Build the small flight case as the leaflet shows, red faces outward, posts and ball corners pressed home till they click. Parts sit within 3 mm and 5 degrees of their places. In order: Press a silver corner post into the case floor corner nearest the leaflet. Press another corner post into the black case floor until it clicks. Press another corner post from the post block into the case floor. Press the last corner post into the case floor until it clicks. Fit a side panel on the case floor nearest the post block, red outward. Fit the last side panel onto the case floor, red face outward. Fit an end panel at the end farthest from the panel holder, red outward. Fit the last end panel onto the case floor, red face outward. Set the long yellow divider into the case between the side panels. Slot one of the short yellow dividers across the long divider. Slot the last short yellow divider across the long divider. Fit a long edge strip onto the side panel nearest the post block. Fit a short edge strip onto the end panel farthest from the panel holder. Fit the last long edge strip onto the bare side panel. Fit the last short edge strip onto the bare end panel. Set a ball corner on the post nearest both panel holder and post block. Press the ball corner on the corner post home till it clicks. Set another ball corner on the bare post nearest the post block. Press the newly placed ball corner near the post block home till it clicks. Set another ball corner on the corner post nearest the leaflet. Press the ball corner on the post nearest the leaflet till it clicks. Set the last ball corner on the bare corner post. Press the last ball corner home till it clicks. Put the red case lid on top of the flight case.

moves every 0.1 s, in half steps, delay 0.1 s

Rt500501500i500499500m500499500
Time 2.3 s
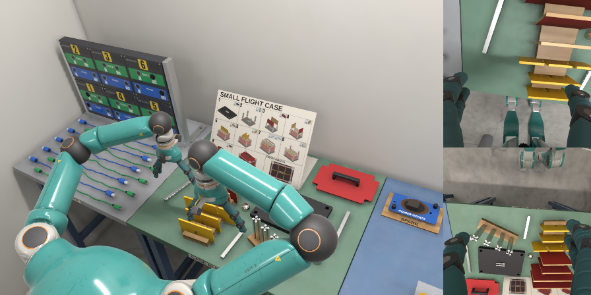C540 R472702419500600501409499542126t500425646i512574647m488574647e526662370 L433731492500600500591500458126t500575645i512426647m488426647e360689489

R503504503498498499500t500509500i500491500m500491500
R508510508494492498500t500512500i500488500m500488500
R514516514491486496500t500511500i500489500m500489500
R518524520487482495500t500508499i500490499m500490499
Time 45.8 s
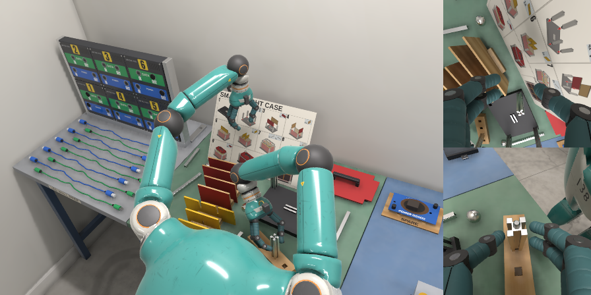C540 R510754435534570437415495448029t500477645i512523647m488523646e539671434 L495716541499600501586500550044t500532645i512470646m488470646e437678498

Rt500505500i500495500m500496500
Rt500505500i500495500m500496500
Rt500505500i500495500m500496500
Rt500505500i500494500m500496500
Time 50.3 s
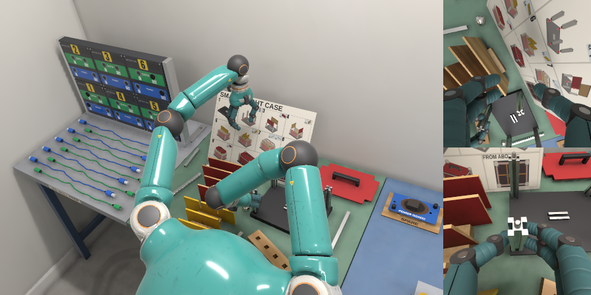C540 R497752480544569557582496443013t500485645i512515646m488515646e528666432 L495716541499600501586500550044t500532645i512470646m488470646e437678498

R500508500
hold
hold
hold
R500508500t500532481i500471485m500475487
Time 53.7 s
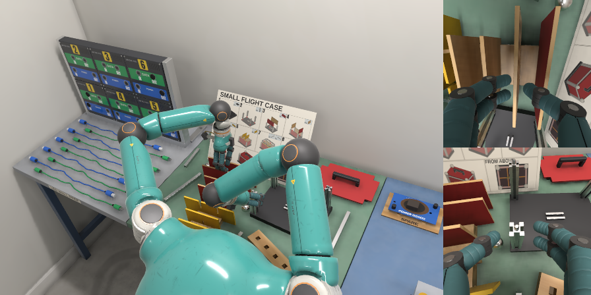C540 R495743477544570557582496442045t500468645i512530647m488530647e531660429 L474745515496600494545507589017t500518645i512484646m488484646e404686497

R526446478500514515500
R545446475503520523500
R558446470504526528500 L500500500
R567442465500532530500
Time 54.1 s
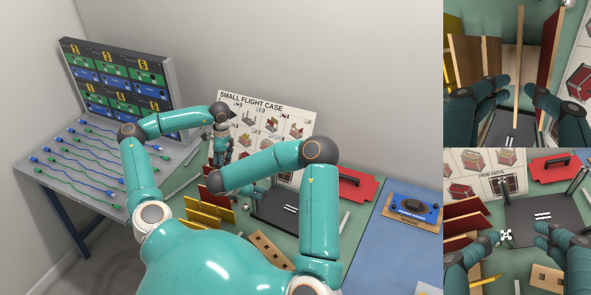C540 R502731472540575553574508433045t500468645i512530647m488530647e547655422 L474745515496600493545508589018t500518646i512483647m488483647e405687497

R570442462500534532500
R570450462500536532500
R572460463500538532500e583492435
R574468462498540532500e577496430
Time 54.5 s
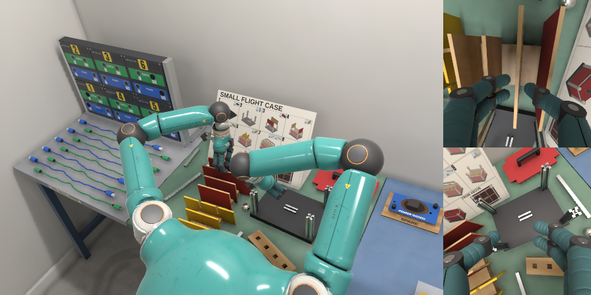C540 R517719463533584543549524416045t500468645i512530647m488530647e568652408 L474745515496600493546508589018t500518646i512483647m488483647e404686497

R575478460497542529500
R578490459495544528500
R578496459495544528500
R578498459495546528500
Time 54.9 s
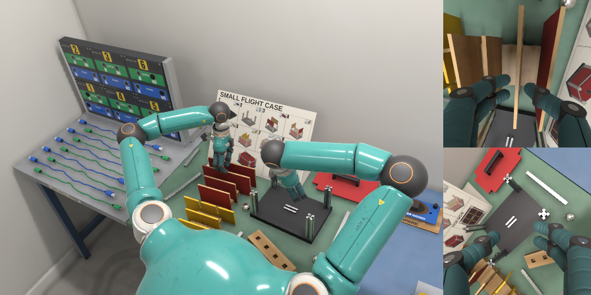C540 R534715454524592532514529405045t500468645i512530647m488530647e584656392 L474745515496600493546508589018t500518646i512483647m488483647e405686497

R578498459492546525500e550522427
R577498461490546524500e541520428
R577500461491546522500e537524431
R578500459489546521500e531524435
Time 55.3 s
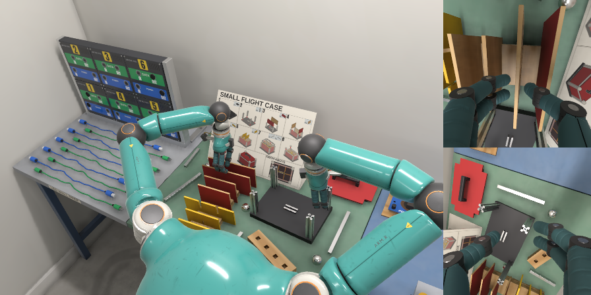C540 R551715444514597520474523406045t500468645i512530647m488530647e594661376 L474745515496600493546508589018t500518646i512483647m488483647e405686497

R578500459488548519500
R574500462487548516500
R567500463486542514500
R558500470489536511500
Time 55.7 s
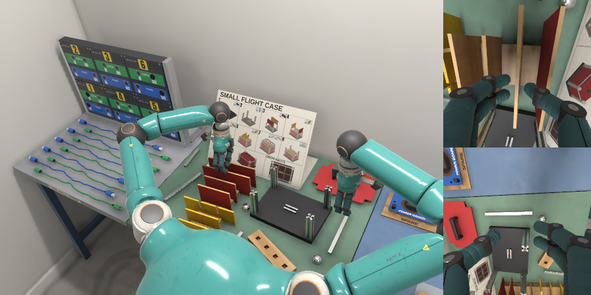C540 R567715435505600507440508420045t500468645i512530647m488530647e599666364 L474745515496600493546508589018t500518646i512483647m488483647e405686497

R542500478491526507500
R525500487494514504500
R510500496497506501500
hold
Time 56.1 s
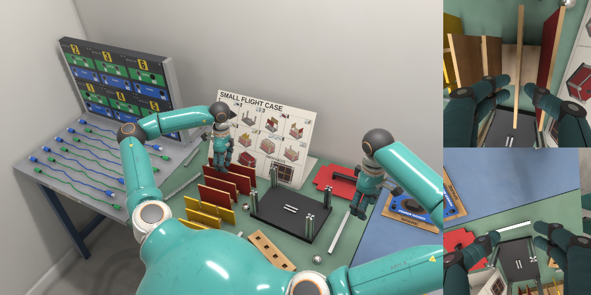C540 R575715431500600501428501431045t500468645i512530647m488530647e600668360 L474745515496600493546508589018t500518646i512483647m488483647e405686497

hold
hold
L500508500499500502500
L499516497
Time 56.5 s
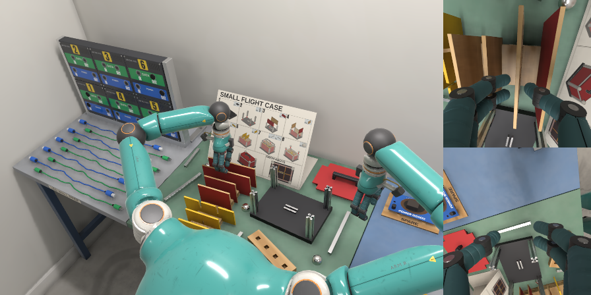C540 R575715431500600501427501431045t500468645i512530647m488530647e600668361 L474745515496600493546508589018t500518646i512483647m488483647e405686498

L499526497
L500532500
L500528500
L500520500
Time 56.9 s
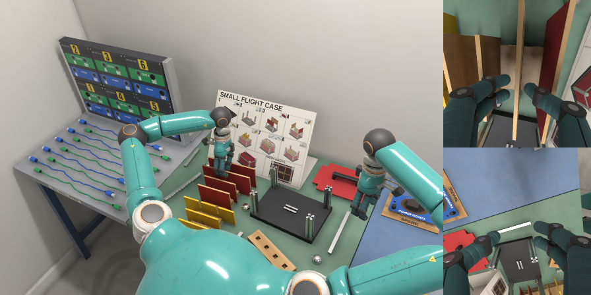C540 R575715431500600501428501431045t500468645i512530647m488530647e600668361 L474752515495600493546508589018t500518646i512483647m488483647e405689498

L500510500
hold
hold
Lt500496500i500504500m500504500
Lt500495500i500505500m500505500
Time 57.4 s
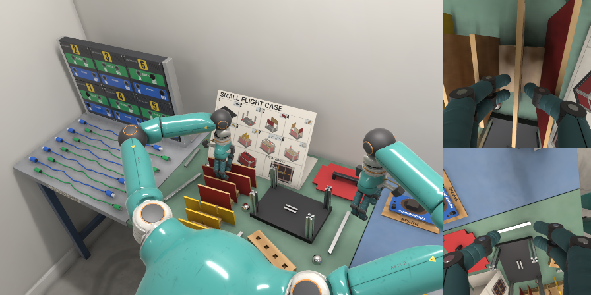C540 R575715431500600501428501431045t500468645i512530647m488530647e600668361 L474753515495600493546508589017t500518646i512483647m488483647e405689498

Lt500495500i500505500m500505500
Lt500495500i500505500m500505500
Lt500495500i500505500m500505500
Lt500495500i500505500m500505500
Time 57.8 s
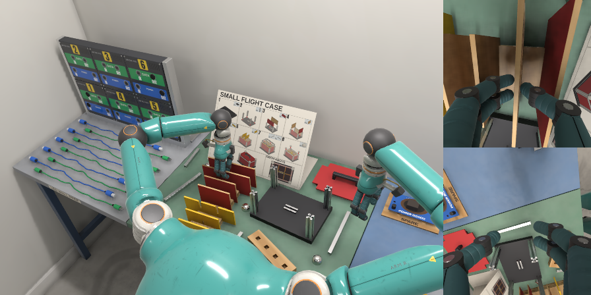C540 R575715431500600501428501431045t500468645i512530647m488530647e600668361 L474753515495600493546508589005t500511646i512489647m488489647e405689498

Lt500499500i500505500m500505500
Lt500495497i500504498m500504498
Lt500485492i500511494m500511494
Lt500475486i500517491m500517491
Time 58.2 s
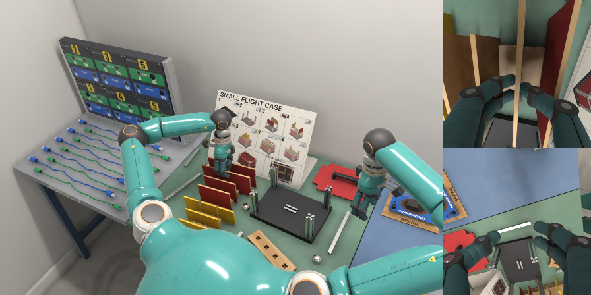C540 R575715431500600501428501431045t500468645i512530647m488530647e600668361 L474753515495600493545508589001t500510645i512492646m488492646e405689498

L500498500t500474485i500518490m500518490
L500486500i500518491m500518491
L500470500t500476486
L503454499
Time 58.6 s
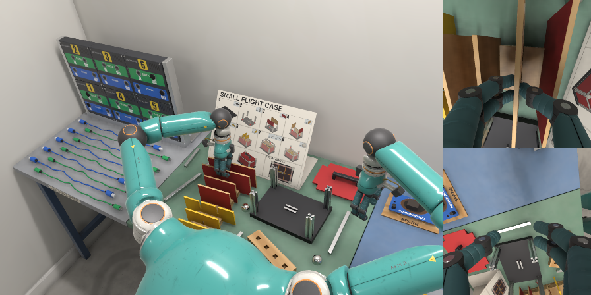C540 R575715431500600501428501431045t500468645i512530647m488530647e600668361 L474750515495600493545508589000t500509645i512492646m488492646e405688498

L503440497e506476496
L512438486e512472496
Re497494497 L527438472500502500500e522474498
L542430457501504503500e538474503
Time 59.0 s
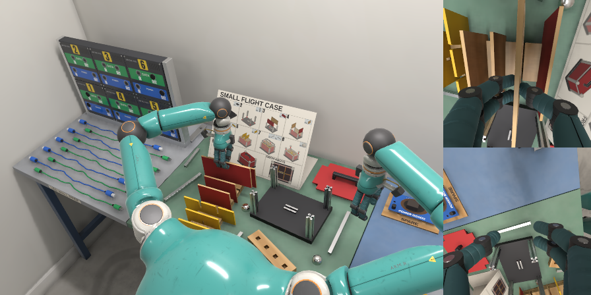C540 R575715431500600501428501431045t500468645i512530647m488530647e600668361 L477737512496600493546508588000t500509645i512492646m488492646e407683497

L554424442501506503500e551466502
L568432431501506503500
L575444423501506503500
L580466416501506503500
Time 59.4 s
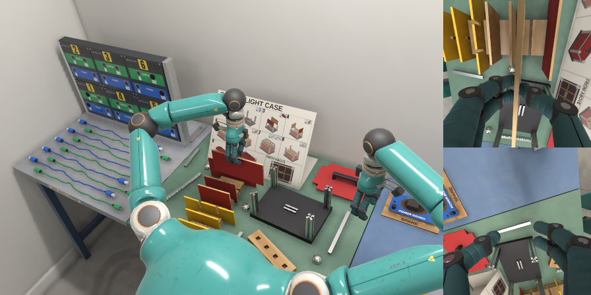C540 R575715431500600501428501431045t500468645i512530647m488530647e599668361 L491722497493600495550508586000t500509645i512492646m488492646e421676498

L584484412501506503500
L587496411499508502500
L586500412500508500500e596484482
L577500419502506501500e591482475
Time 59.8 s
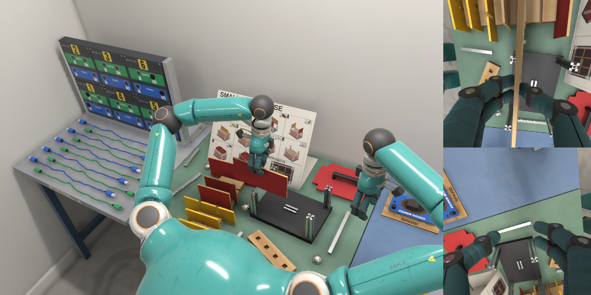C540 R575715431500600501428501431045t500468645i512530647m488530647e599668361 L510720477491600496554508584000t500509645i512492646m488492646e443672495

L566498430501504503500e578488474
L547500450500504500500e557492478
L527500472
L511500489
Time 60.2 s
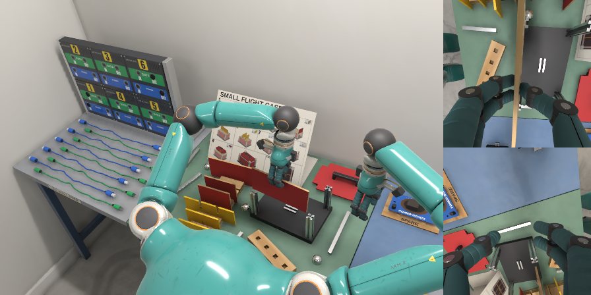C540 R575715431500600501428501431045t500468645i512530647m488530647e599668361 L521720466490599497556508582000t500509645i512492646m488492646e455670490

hold
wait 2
L500500500
L500504500
L499510502
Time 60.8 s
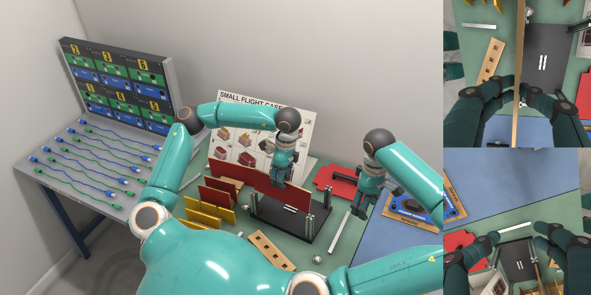C540 R575715431500600501428501431045t500468645i512530647m488530647e599668361 L521720465491600497557508582000t500509645i512492646m488492646e456670490

L499516502
L499518502
L500514500
L500510500499500497500
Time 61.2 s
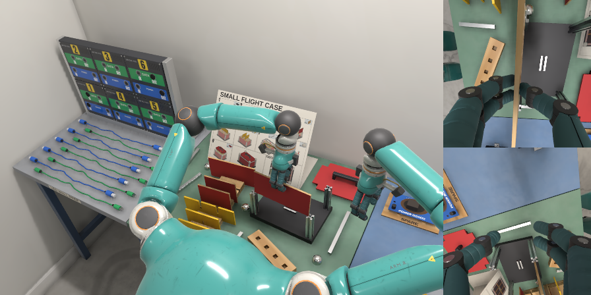C540 R575715431500600501428501431045t500468645i512530647m488530647e599668361 L521724465491600497556508582000t500509645i512492646m488492646e456672491

L497510501497502497500
L494510504496500494500
L496512505496500494500
L497518503
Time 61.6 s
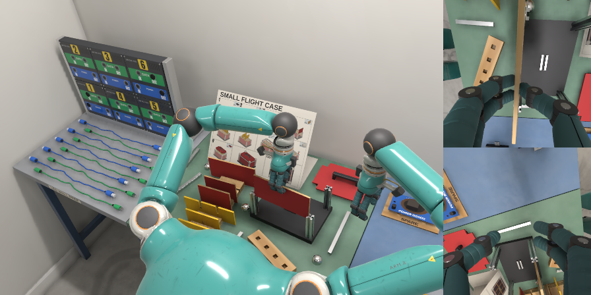C540 R575715431500600501428501431045t500468645i512530647m488530647e599668361 L520726466495600494557508582000t500509645i512492646m488492646e453674493

L498516499
R501500498
L500500500
hold
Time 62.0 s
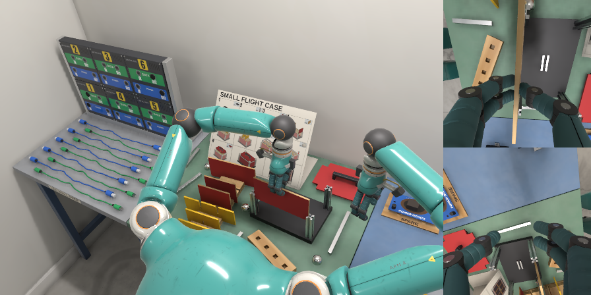C540 R575715431500600501428501431045t500468645i512530647m488530647e599668360 L520728466495600494557508582000t500509645i512492646m488492646e452675493

hold
L500512500
L499528502499500497500
L499548502
L499562502
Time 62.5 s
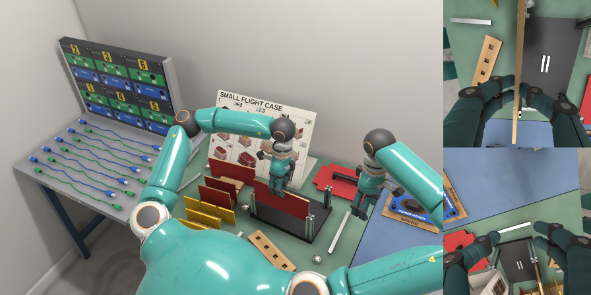C540 R575715431500600501428501431045t500468645i512530647m488530647e599668360 L520732466496600494557508582000t500509645i512492646m488492646e452678495

L500566500
L500560500
L500544500
L500528500
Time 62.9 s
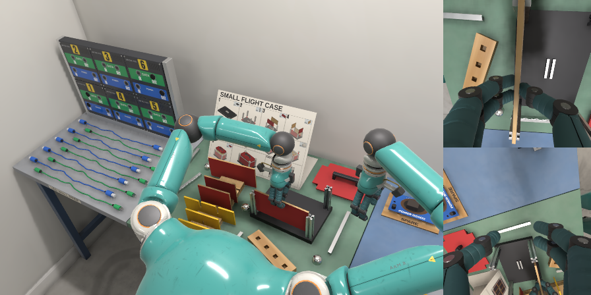C540 R575715431500600501428501431045t500468645i512530647m488530647e599668360 L520746466496600494557508581000t500509645i512492646m488492646e453685497

L500512500
L500504500
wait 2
L500502500t500488494i500510496m500510496
Lt500501500i500501500m500501500
Lt500501500i500499500m500499500
Lt500502500i500497500m500497500
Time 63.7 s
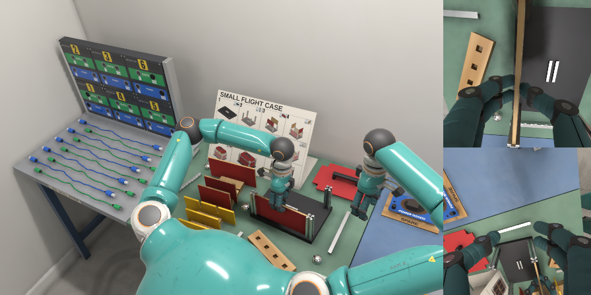C540 R575715431500600501428501431045t500468645i512530647m488530647e599668360 L520748466496600494557508582003t500511645i512491647m488491647e453685497

L500500500t500503500i500496500m500496500
L500498500t500506500i500493500m500493500
L500488500t500506500
L499476502i500496500
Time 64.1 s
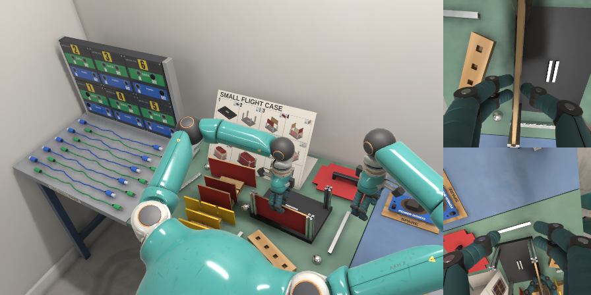C540 R575715431500600501428501431045t500468645i512530647m488530647e599668360 L520748466496600494557508581014t500516645i512485647m488485647e453685497

L494464508
L487458521500498500500
L472464542500496500500
L457476562500496500500e440484510
